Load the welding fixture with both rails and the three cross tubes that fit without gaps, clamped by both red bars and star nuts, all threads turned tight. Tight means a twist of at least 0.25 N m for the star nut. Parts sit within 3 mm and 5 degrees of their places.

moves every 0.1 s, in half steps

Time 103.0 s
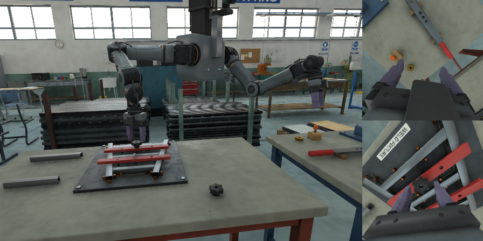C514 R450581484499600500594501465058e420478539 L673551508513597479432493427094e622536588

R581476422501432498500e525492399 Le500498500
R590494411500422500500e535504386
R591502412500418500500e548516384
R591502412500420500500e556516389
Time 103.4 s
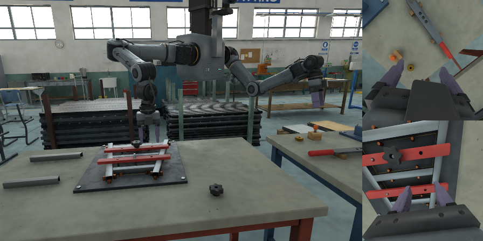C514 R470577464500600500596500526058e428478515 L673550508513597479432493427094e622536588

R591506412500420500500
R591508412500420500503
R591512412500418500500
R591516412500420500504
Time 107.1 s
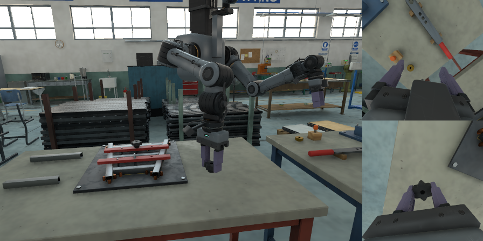C514 R524578409499600500432500573042e494486469 L673550508513597479432493427094e622536588

R407474559503416499500
R401494565503408499500
R401500565500406500500
R402500563500406500500
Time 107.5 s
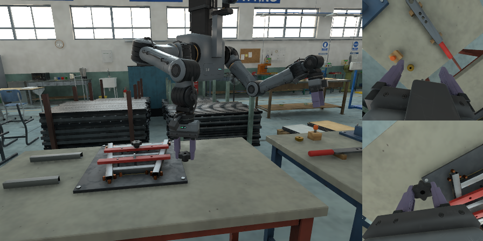C514 R503576423499600499401500512042e465483478 L673550508512597479432493427094e622536588

R399500564503406499500
R402500563503406499500
R402500563500404500500
R401502565500404500500
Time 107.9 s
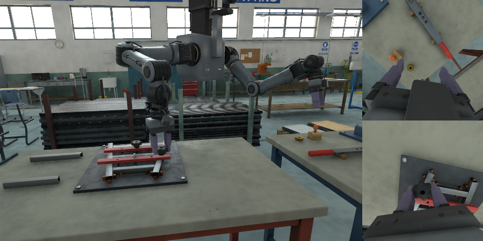C514 R480576437500600500418500442042e444485493 L673550508512597479432493427094e622536588

R401502565502406501500e432482576
R400500562502406501500e443462573
R402498560500408500500e455452571
R411502556501414498500
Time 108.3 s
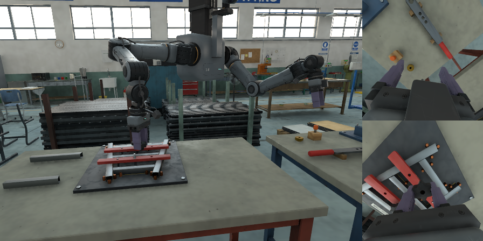C514 R461576450500600500468500405042e431478510 L673550508512597479432493427094e622536588

R440518539500442500500
R474530517500474500500
R493522503500490500500
R498508499
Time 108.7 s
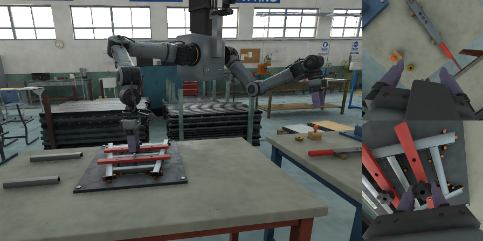C514 R453581455500600500496500400042e429475515 L673550508513597479432493427094e622536588

hold
hold
R501504498
R501508498
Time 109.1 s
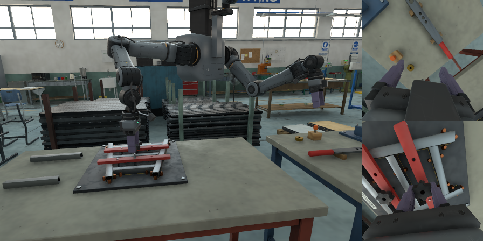C514 R453581455500600500496500400042e429475514 L673550508513597479432493427094e622536588

R500510500
R500512500
R500514500
R500514500
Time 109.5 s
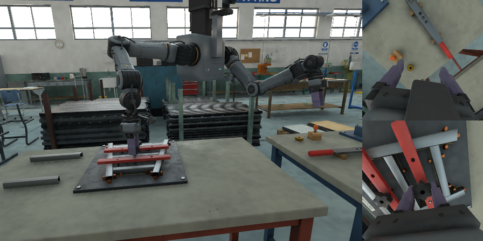C514 R453584455500600500496500400042e430475513 L673550508513597479432493427094e622536588

R500514500
R500512500
R500508500
R498504499500508500500
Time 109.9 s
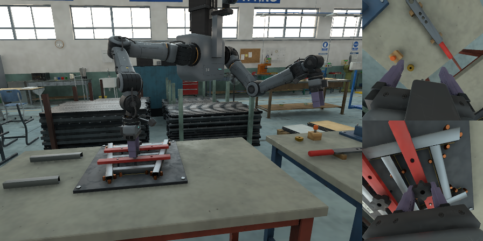C514 R453586455500600500495500400042e430476512 L673550508513597479432493427094e622536588

R500502500500548500500e499514502
R500502500500592500500
R500502500500610500500e497520505
R498502499500614500500
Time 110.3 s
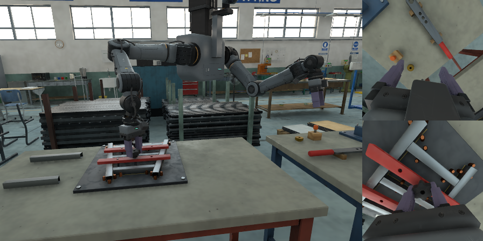C514 R453587455500600500433500425042e429479513 L673550508513597479432493427094e622536588

R498502499500614500500e496522507
R498502499500614500500
R498502499500614500500
R498502499500614500500e497520505
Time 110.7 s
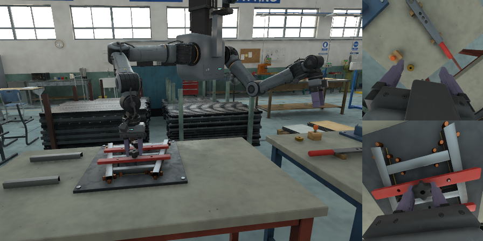C514 R453587455500600500400500503042e429482515 L673550508513597479432493427094e622536588

R498502499500614500500
R498502499500614500500e497526510
R498502499500616500500
R498502499500616500500
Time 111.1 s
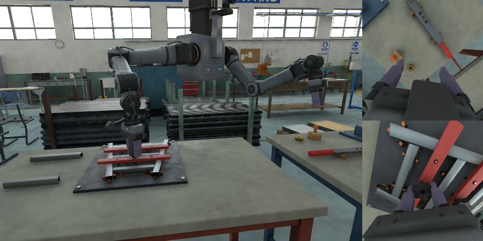C514 R453587455500600500439500579042e428487516 L673550508513597479432493427094e622536588

R498502499500614500500e500502500
R498502499500614500500
R498500499500614500500e500498500
R498500499500614500500
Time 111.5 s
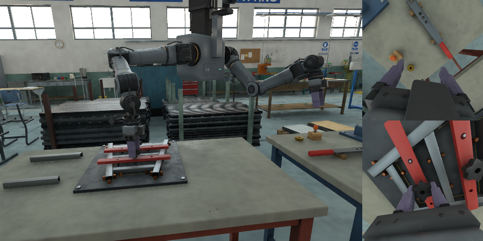C514 R453587455500600500521500598042e428488517 L673550508513597479432493427094e622536588

R498500499500614500500e500496500
R498500499500612500500
R498500499500612500500
R498500499500614500500e500498500
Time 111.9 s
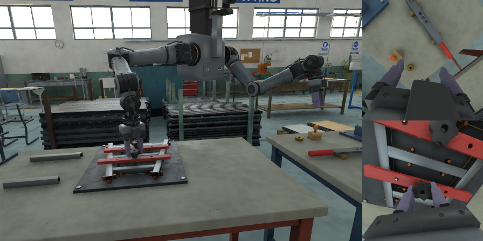C514 R453587455500600500588500547042e428488517 L673550508513597479432493427094e622536588

R498500499500614500500
R498500499500614500500e500496500
R498500499500614500500
R498500499500604500500
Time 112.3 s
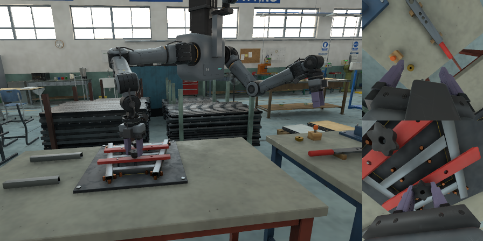C514 R453587455500600500593500463042e428488517 L673550508513597479432493427094e622536588

R500500500500564500500
R498500499500522500500
R498500499500504500500
hold
R500500500500500500516
hold
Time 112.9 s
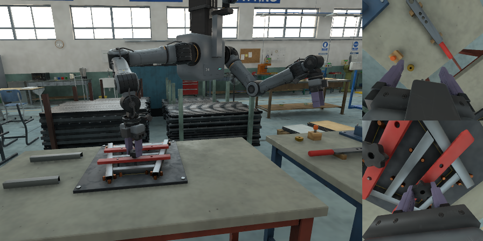C514 R453587455500600500584500446042e428489517 L673550508513597479432493427094e622536588

hold
hold
hold
R500500500
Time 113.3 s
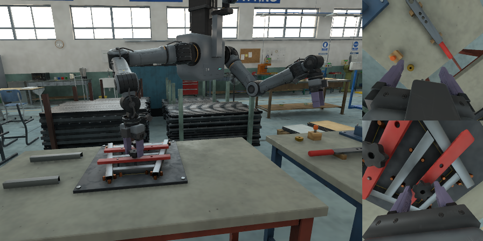C514 R453587455500600500584500446058e428489517 L673550508513597479432493427094e622536588

R500500500500492500500
R500500500500452500500
R500500500500408500500e501486494
R500500500500390500500
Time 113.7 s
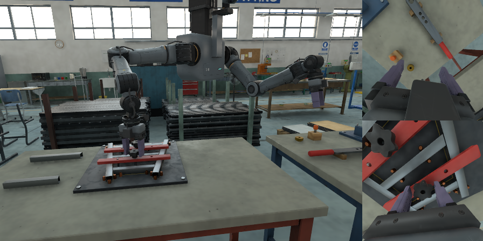C514 R453587455500600500595500470058e428487516 L673550508513597479432493427094e622536588

R500500500500388500500
R500500500500386500500e504480493
R500500500500386500500
R500500500500388500500e501486494
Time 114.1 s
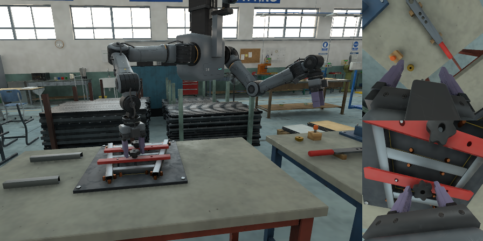C514 R453587455500600500578500562058e429482514 L673550508513597479432493427094e622536588

R500500500500388500500
R500500500500386500500
R500500500500386500500e504486493
R500500500500388500500
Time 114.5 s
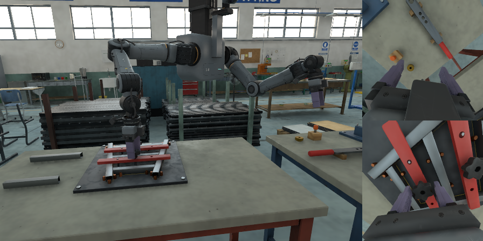C514 R453587455500600500503500600058e430479513 L673550508513597479432493427094e622536588

R500500500500388500500
R500500500500386500500e503484495
R500500500500386500500
R500500500500388500500
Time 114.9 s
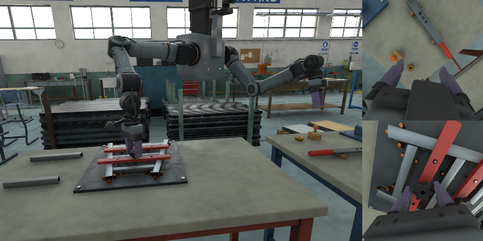C514 R453587455500600500425500566058e431475511 L673550508513597479432493427094e622536588

R500500500500388500500e507484492
R500500500500386500500
R500500500500386500500e506486494
R500498500500388500500
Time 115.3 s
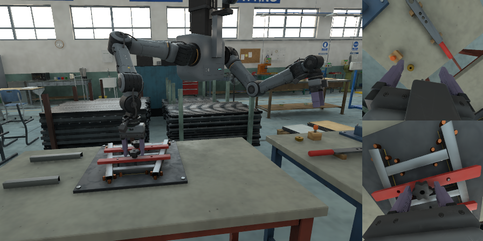C514 R453587455499600500401500485058e432471509 L673550508513597479432493427094e622536588

R500500500500388500500e506486494
R500500500500388500500
R500500500501386498500e507488492
R500500500501386498500
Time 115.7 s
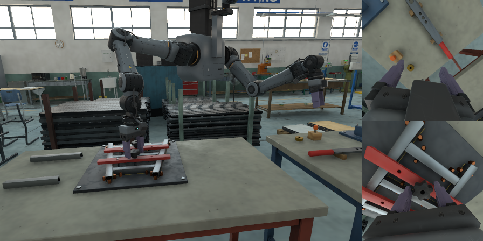C514 R453587455500600500448500415058e434468508 L673550508513597479432493427094e622536588

R500500500500394500460
R499500502500436500460e501498498
R500500500500478500460
hold
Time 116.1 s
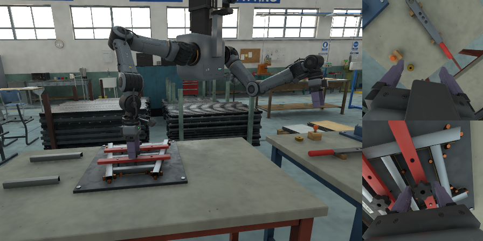C514 R453587455500600500496500400057e434467507 L673550508513597479432493427094e622536588

hold
R500500500500502500460
R500500500500510500490
R500500500500548500490
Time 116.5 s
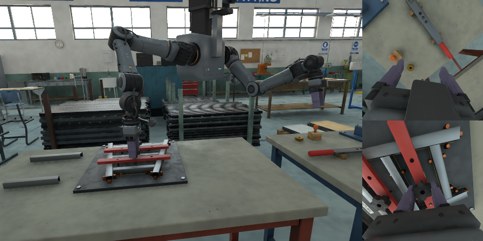C514 R453587455500600500495500400042e434467507 L673550508513597479432493427094e622536588

R500500500500590500490
R500500500500610500500
R500500500500614500500e492514509
R500500500500614500500
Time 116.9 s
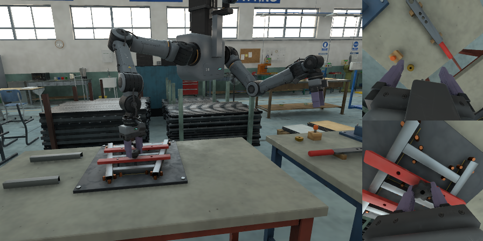C514 R453587455500600500425500434042e433469508 L673550508513597479432493427094e622536588

R498500499500614500500e492516509
R498500499500614500500
R498500499499612502500e493516508
R498500499499612502500
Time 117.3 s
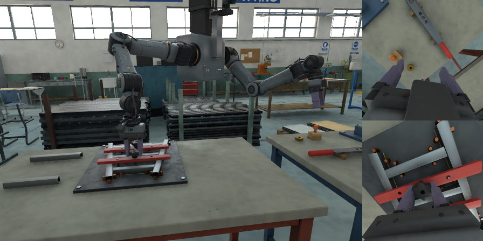C514 R453587455500600500401500514042e432473510 L673550508513597479432493427094e622536588

R498500499500614500500e493518508
R498500499500614500500
R498500499499612502500
R498500499499612502500e492518509
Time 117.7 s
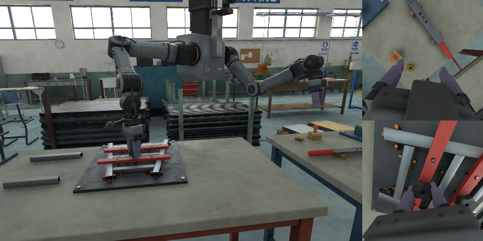C514 R453587455500600500447500585042e430476512 L673550508513597479432493427094e622536588

R498500499500614500500
R498500499500614500500
R497500501500614500500e494518510
R497500501502614501500
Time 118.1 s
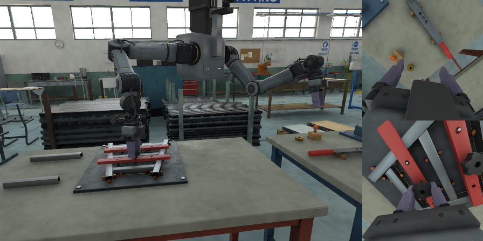C514 R453587455500600500521500598042e429480514 L673550508513597479432493427094e622536588

R497500501502612501500e497520505
R497500501500612500500
R497500501500614500500e496520507
R497500501502614501500
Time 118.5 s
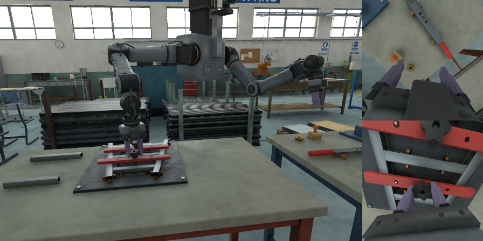C514 R453587455500600500593500537042e428484515 L673550508513597479432493427094e622536588

R497500501500612500500e498522503
R499500502500612500500
R499500502500606500516e498518508
R499500502500566500500
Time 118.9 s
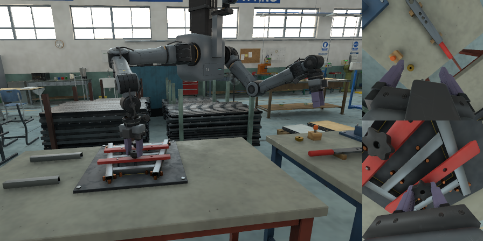C514 R453587455500600500589500455042e428488517 L673550508513597479432493427094e622536588

hold
R500500500500502500500
R501498498
hold
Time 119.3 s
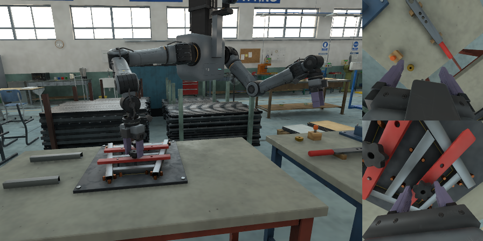C514 R452587455500600500584500446058e428489517 L673550508513597479432493427094e622536588

R500500500
hold
hold
R500500500500452500500
R500500500500404500500e502486492
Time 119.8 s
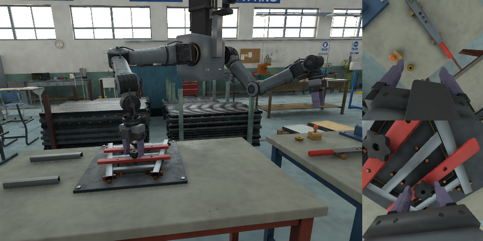C514 R452587455500600500595500469058e428488516 L673550508513597479432493427094e622536588

R501500498500388500500
R500500500500386500500e502480492
R500500500500386500500
R500500500500388500500e502482492
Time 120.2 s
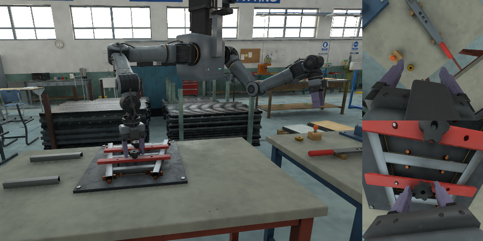C514 R452587455500600500590500544058e428483515 L673550508513597479432493427094e622536588

R500500500500388500500
R500500500500388500500e504484493
R500500500502386501500
R500500500500386500500e504484493
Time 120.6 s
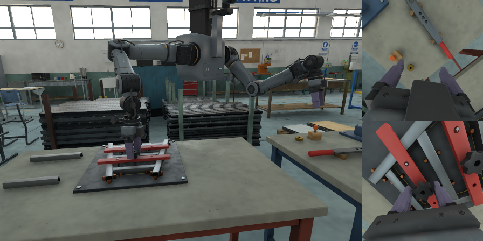C514 R453587455500600500513500599058e430479513 L673550508513597479432493427094e622536588

R500498500500388500500
R500498500500388500500e502484497
R500500500500386500500
R501502498500386500500e503486495
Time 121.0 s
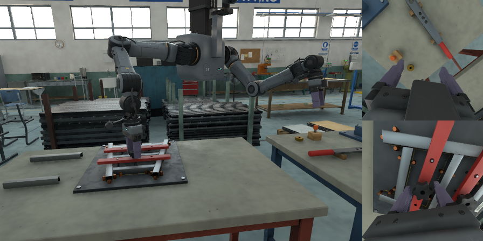C514 R452587455500600500441500581058e431476511 L673550508513597479432493427094e622536588

R500500500500388500500
R500500500500388500500
R499500502500386500500e506486494
R500500500500386500500
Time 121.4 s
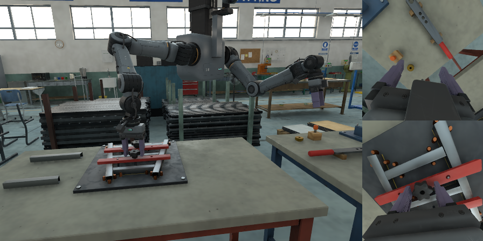C514 R453587455500600500400500496058e432472510 L673550508513597479432493427094e622536588

R500500500500388500500
R500500500500388500500e508486491
R500500500500388500500
R500500500500386500500e506490494
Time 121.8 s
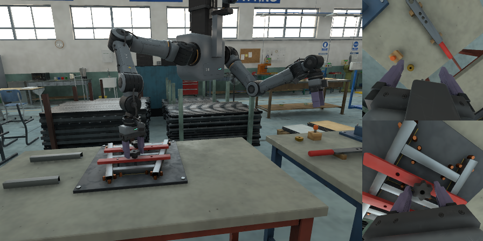C514 R453587455500600500430500428058e434469508 L673550508513597479432493427094e622536588

R500500500500386500500
R500498500501396498460
R499500502502436501460
R500500500500478500460
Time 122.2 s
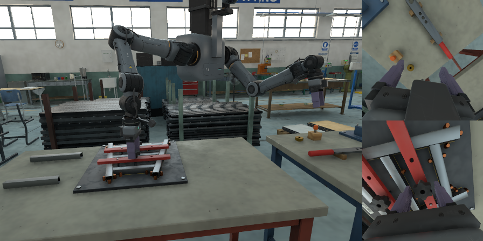C514 R452587455500600500494500400058e435466506 L673550508513597479432493427094e622536588

hold
hold
R500500500500500500460
R500500500500500500490
R500500500500500500490
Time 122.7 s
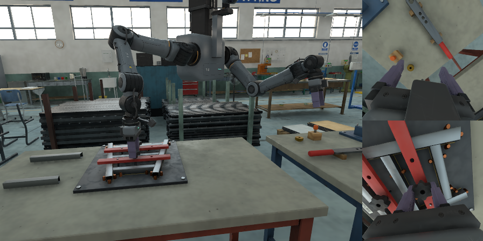C514 R453587455500600500496500400042e435466506 L673550508513597479432493427094e622536588

R500500500500508500490
R500500500500550500500e495510504
R500500500500592500500
R500500500500610500500e489518510
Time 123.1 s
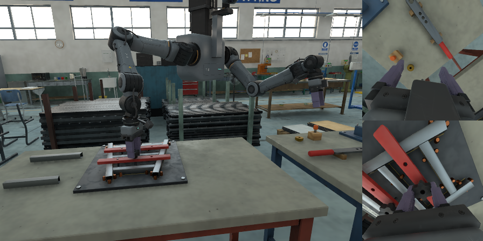C514 R453587455500600500470500405042e434468507 L673550508513597479432493427094e622536588

R500500500500612500500
R500500500500612500500
R500500500500614500500
R498500499500614500500e493518508
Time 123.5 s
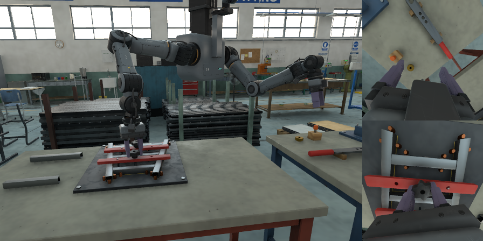C514 R453587455500600500404500471042e433471509 L673550508513597479432493427094e622536588

R498500499500614500500
R498500499500614500500
R498500499500614500500e492520509
R498500499500614500500
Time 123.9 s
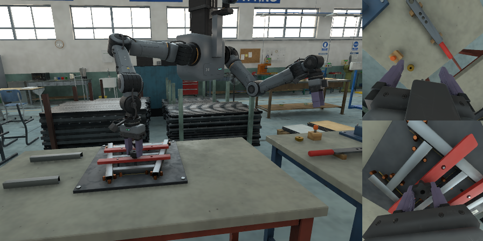C514 R453587455500600500417500555042e431475511 L673550508513597479432493427094e622536588

R498500499500612500500
R498500499500612500500e497518505
R498500499500614500500
R498500499500614500500
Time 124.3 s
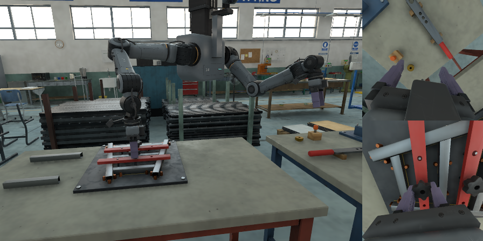C514 R453587455500600500489500599042e430478512 L673550508513597479432493427094e622536588

R497500501500614500500e495520509
R497500501500614500500
R497500501500612500500
R497500501500612500500e496518507
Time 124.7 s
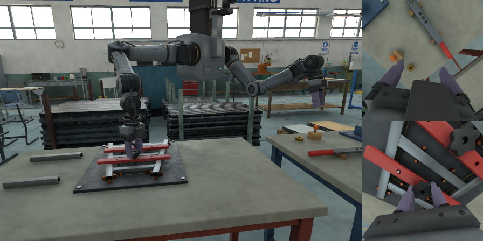C514 R453587455500600500569500573042e429482514 L673550508513597479432493427094e622536588

R497500501500614500500
R497500501500614500500e496524511
R497500501500614500500
R499500502500614500500
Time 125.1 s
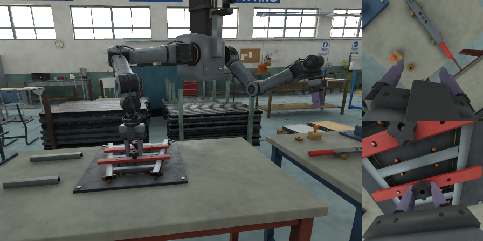C514 R453587455500600500600500494042e428486516 L673550508513597479432493427094e622536588

R499500502500604500516e498520508
R499500502500564500500
R499500502500522500500
hold
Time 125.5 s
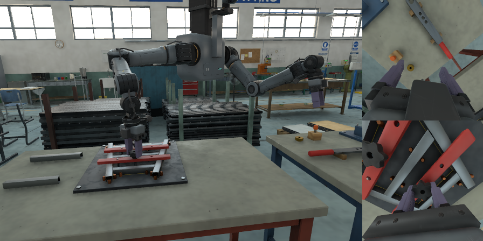C514 R453587455500600500584500446042e428489517 L673550508513597479432493427094e622536588

hold
hold
R501500498500492500500
R501500498500454500500
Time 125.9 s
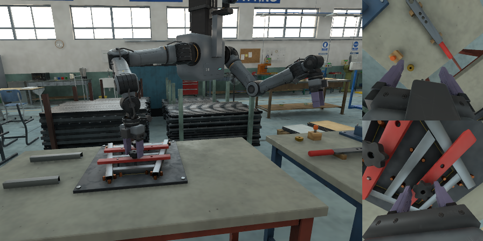C514 R452587455500600500585500447058e428489517 L673550508513597479432493427094e622536588

R501500498500412500500
R500500500500394500500e502482492
R500498500500392500500
R500500500500392500500e502484492
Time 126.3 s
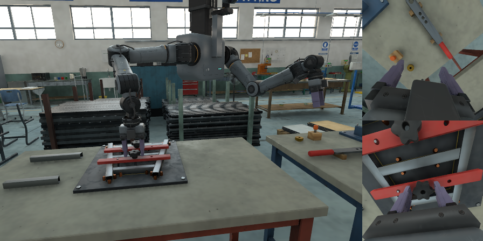C514 R453587455500600500598500520058e428485515 L673550508513597479432493427094e622536588

R500500500500390500500
R500500500500390500500e503486495
R500500500500392500500
R502500501500392500500
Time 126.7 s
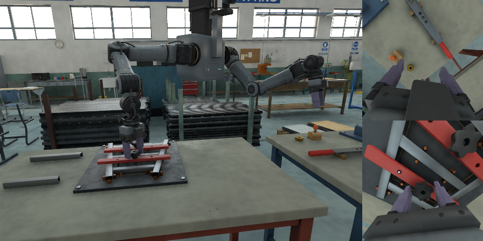C514 R453587455500600500551500586058e429481514 L673550508513597479432493427094e622536588

R500500500500392500500e504484493
R500500500500392500500
R500500500500392500500
R500500500500392500500e503484495
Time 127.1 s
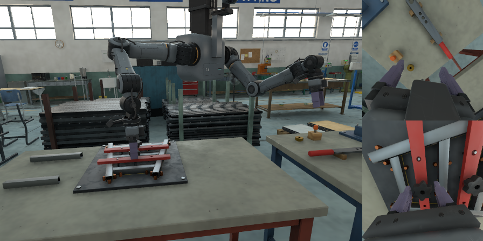C514 R453587455500600500470500595058e430477512 L673550508513597479432493427094e622536588

R500500500500392500500
R500500500500392500500e503490495
R500500500500392500500
R500500500500392500500
